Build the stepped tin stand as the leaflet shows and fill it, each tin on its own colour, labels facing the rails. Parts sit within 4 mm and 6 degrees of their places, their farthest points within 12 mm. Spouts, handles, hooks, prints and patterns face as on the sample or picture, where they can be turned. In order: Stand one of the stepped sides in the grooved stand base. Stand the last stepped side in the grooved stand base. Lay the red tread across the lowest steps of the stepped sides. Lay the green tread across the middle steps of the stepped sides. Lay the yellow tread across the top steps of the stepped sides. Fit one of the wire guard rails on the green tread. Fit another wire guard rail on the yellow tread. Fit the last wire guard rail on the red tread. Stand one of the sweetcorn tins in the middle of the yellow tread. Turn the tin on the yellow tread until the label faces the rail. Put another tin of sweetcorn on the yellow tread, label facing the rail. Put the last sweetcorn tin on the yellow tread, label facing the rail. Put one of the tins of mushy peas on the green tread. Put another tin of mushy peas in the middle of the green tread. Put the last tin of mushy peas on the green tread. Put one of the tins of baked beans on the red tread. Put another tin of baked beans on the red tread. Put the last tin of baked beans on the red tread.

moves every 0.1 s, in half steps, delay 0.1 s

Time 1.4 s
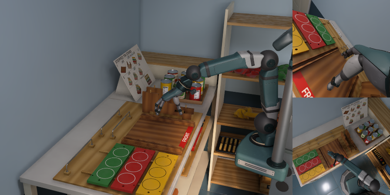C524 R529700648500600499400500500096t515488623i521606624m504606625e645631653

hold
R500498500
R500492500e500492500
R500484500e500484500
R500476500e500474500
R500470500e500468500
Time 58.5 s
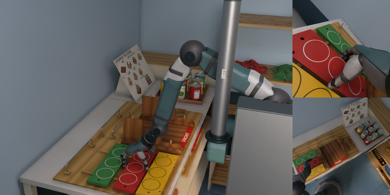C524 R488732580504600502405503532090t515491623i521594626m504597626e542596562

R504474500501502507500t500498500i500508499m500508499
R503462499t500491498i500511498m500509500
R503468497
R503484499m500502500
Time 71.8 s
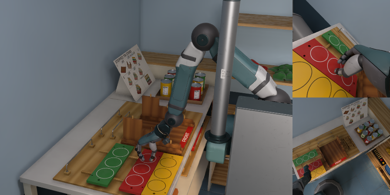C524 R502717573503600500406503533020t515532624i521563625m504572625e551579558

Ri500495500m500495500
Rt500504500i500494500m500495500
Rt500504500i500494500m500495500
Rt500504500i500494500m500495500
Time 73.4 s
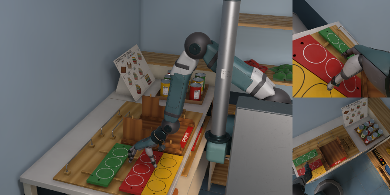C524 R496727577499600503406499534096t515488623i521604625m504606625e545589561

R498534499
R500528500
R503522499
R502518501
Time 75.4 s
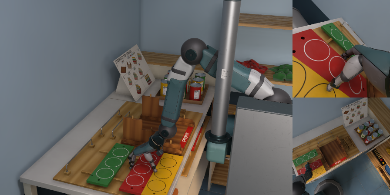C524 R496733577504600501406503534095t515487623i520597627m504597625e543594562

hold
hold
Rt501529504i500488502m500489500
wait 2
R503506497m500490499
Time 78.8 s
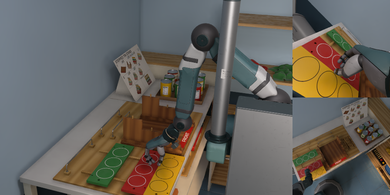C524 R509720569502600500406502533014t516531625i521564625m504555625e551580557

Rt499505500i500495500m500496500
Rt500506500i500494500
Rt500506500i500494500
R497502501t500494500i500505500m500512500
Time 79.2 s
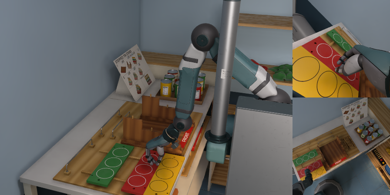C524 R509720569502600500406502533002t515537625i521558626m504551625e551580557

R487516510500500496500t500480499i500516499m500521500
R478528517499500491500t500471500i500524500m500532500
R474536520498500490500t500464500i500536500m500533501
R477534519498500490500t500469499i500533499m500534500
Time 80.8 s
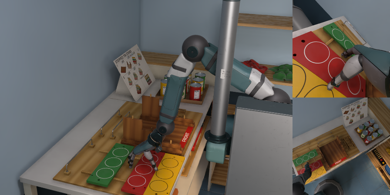C524 R496730576510600498406510533096t515488623i521605624m504609626e545590561

R483486510504500512500
R481496509505502515500
R489500506
hold
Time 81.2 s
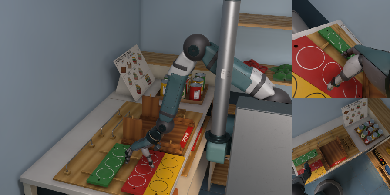C524 R492727578501600501406500534096t515488623i521605624m504607625e545590561

hold
hold
R503502499502500505500
R504504500504500510500
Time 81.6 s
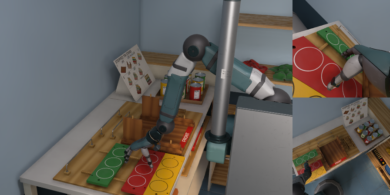C524 R492727578500600502406500534096t515488623i521605624m504607625e544591562

R507504499505498513500
R505504498507498514500
R505508498505500513500
R504510500502500510500
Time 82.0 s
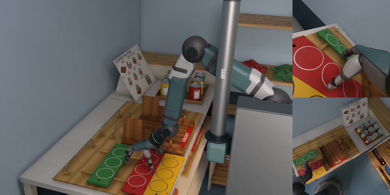C524 R493728578491599506406489533096t515488623i521605624m504607625e543593562

R502512501502500505500
R500514500
R495512502
R490510504
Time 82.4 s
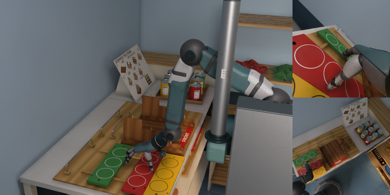C524 R493730578488599507407486533096t515487623i521605624m504607625e542595563

R484510506
R482508506
R480506507t501507503
R480506507t501509503
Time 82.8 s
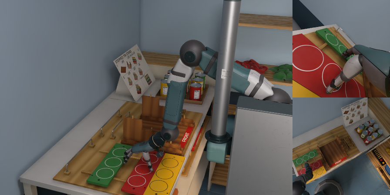C524 R490731579489599507407487533096t515481621i521605624m504607625e542596563

R480504507t501511504
R481504505t501512504
R488506504t501512504
Rt502511504
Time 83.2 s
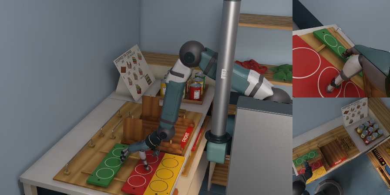C524 R486731580489599507407488533096t514484622i521605624m504607625e541597563

Rt502512504
Rt502513504
R496504498t502513504
R498488495t502513504
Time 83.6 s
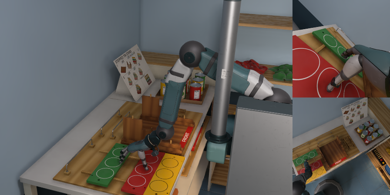C524 R486731581489599507407488533096t515486622i521605624m504607625e541597563

R497476486498500504500
R499476461490502502500t501504501
R503486434485504500500t499494498
R502494416481504499500t499491498
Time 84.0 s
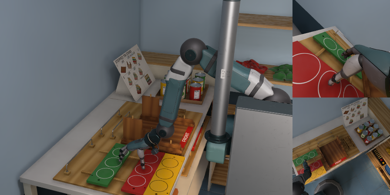C524 R486727575488599502407488535094t516497626i521605624m504607625e542592558

R501500409479504498500t499492498
R500502407479504498500
R502504408479504498500
R503504419482504497500
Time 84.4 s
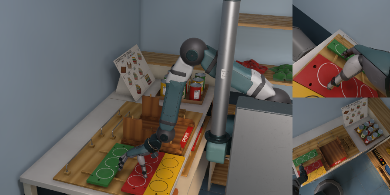C524 R486727556489599488408495538096t515488623i521605624m504607625e540591549

R501502435486504496500
R500500463493502497500
hold
hold
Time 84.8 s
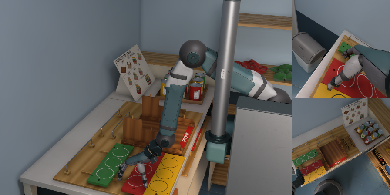C524 R487727545491598480409500540096t515488623i521605624m504607625e540591544

R499500497500500500500
hold
R500500500
hold
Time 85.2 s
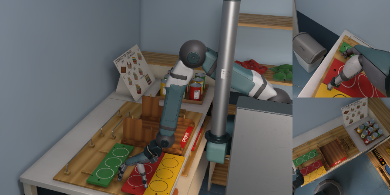C524 R486727545491598480408500540096t515488623i521605624m504607625e540591544

hold
B500500508
B500500521
R501500498 B500500532
B500500530
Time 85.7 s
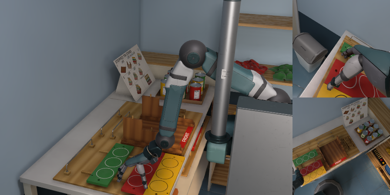C524 R486727540492598479407500537096t515488623i521605624m504607625e539591541

B500500516
hold
hold
hold
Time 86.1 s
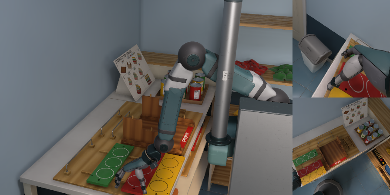C524 R485727535493598479406500533096t515488623i521605624m504607625e538591539

hold
hold
hold
hold
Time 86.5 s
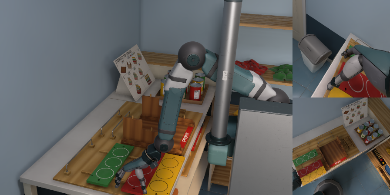C524 R485727535493598479406500533096t515488623i521605624m504607625e538591539

hold
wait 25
R500516500
R499532502
R501536503
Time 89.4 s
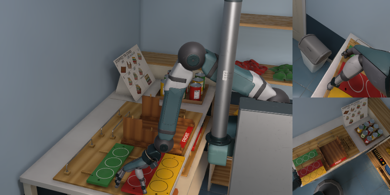C524 R485729535493598479406500533096t515488623i521605624m504607625e537594539

R500530504
R503518508502500501500
R505506513
R506500516503500499500
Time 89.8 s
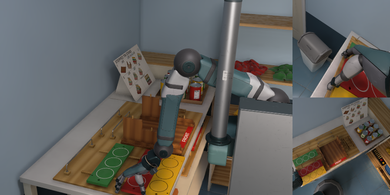C524 R485735536493598480406500533096t515488623i521605624m504607625e535598540

R506498516503500499500
R506500516503500499500
R506500516503500499500
R505500515503500499500t498499500
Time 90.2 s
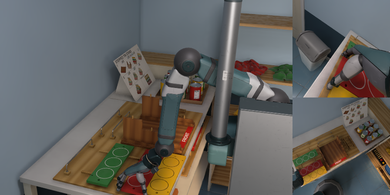C524 R486735540493598482406500533096t517488623i521605624m504607625e535597542

R505498513503500499500
R503500508t497500500
R501500503t497500500
hold
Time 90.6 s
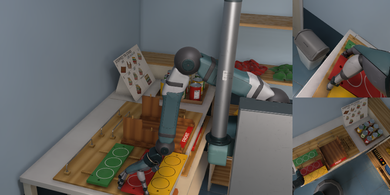C524 R487735542494598483406500533096t516488623i521605624m504607625e535597543

hold
hold
Rt500505501i500492501m500494500
Ri500491501
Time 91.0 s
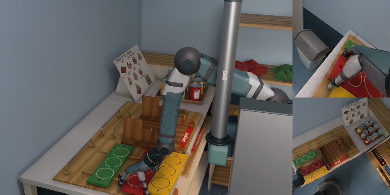C524 R487735542494598483406500533096t514488623i521603625m504605625e535597543

Rt501506501i500496501
Rt501501501i500500501m500495500
Rm500495500
Rt500509503i500491501m500498500
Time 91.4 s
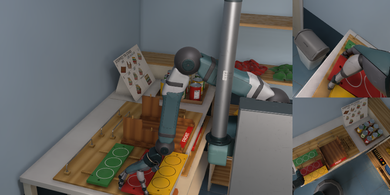C524 R487734542494598483406500533096t515489623i521602625m504600625e535597543

R502500501t500519504i499485502m500496501
Rt500527504i499482501m500493500
hold
Ri500483502
hold
Rm500492501
hold
R497500501
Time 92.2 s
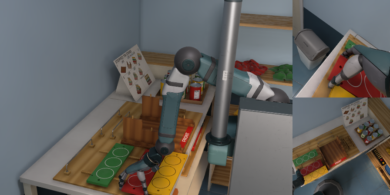C524 R487735542494598483406500533093t514492624i521599625m504600625e535597543

R490500504
R482500508
R477500508502500501500
R475500507
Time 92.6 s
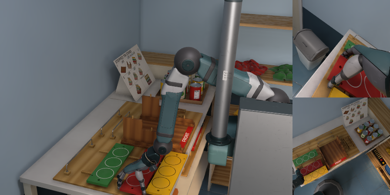C524 R484735543495598483406500534093t516492624i521599625m504600626e535597544

R475500507
R476500505t497524503m501493500
R484500502
hold
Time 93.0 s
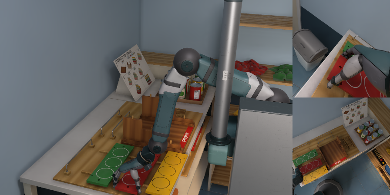C524 R480735545495598484406500534093t516491624i521599625m504599625e535598544

hold
hold
hold
hold
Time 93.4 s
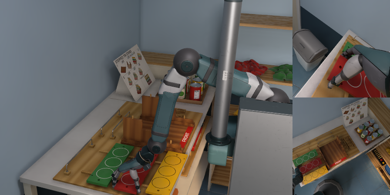C524 R480735545494599484406500534093t515491624i521599625m504600625e535598544

R500500496
hold
hold
hold
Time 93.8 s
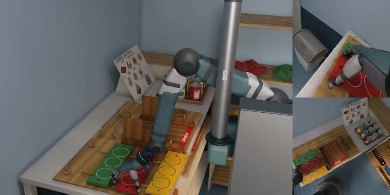C524 R480735544495598484406500534093t513491624i522599625m504600625e535598544

Rt500518504i500487502m500494501
Rt500506501i500496501m500498500
Rt500499500i500501500m500501500
R501500498t501499500i500503500m500503500
R501496498t501498500m500505500
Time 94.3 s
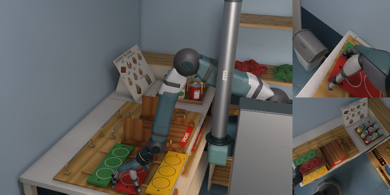C524 R480734544495598484406500533096t513489623i522600625m504601625e535598544

R500488500500500500500i499504499m500506500
R500466504t501499500i499504499m500504500
R504448517504498500500t501500500m500501500
R517458548514492497500
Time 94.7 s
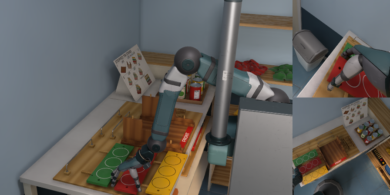C524 R479730545495599484406500533096t514487623i521606624m504607626e538593544

R524480577522486494500
R524496577520486493500
R518502562518490494500
R511502535
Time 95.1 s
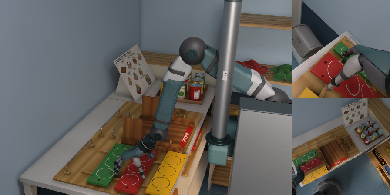C524 R484726559499600497403500525096t515488623i521606624m504606626e541590551

hold
hold
hold
hold
hold
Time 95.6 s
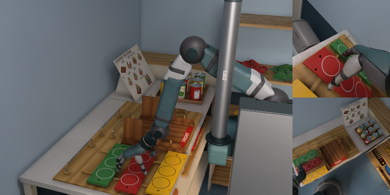C524 R485726562500600500403500524096t515488623i521606624m504606626e541590552

R501500503
hold
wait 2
B503500496
B510500483
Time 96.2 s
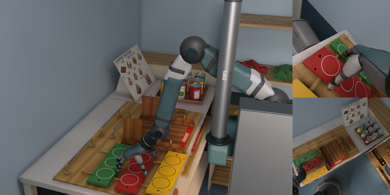C524 R485726562500600500403500524096t515488623i521606624m504606626e541590553

B518500470
R501498507500500500500 B520499468
B513500479
R500500496
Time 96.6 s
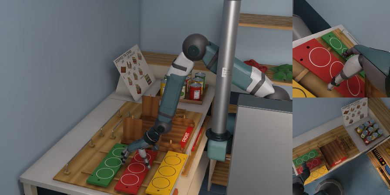C524 R491726579500600500405500531096t515488623i521606624m504606626e546590565

R498500490
hold
hold
hold
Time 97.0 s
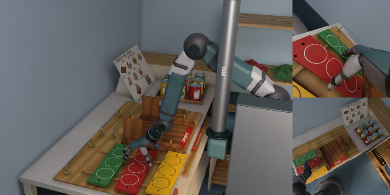C524 R491726578500600500405500531096t515488623i521606624m504606626e546590564

hold
R500516496
R501532498500498500500
R501536498
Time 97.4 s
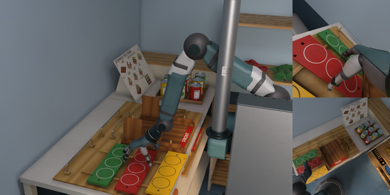C524 R491728578500600500405500531096t515488623i521606624m504606626e544592565

R501528498
R500522500
R502518501
R502510501
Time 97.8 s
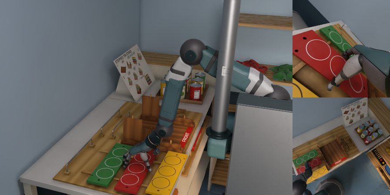C524 R491734578500600500405500531096t515488623i521606624m504606626e542597565

hold
hold
R500500500t500507502i500495502m500495500
hold
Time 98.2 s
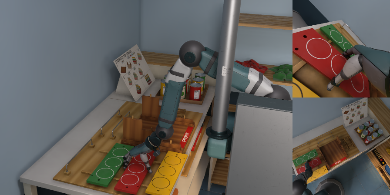C524 R491735578500600500405500531096t515489623i521605624m504605626e542597565

Rt500507501m500496500
Rt500502501i500499500m500496500
Rt501507502i500496501m500499500
Rt501517504i500489503m500495500
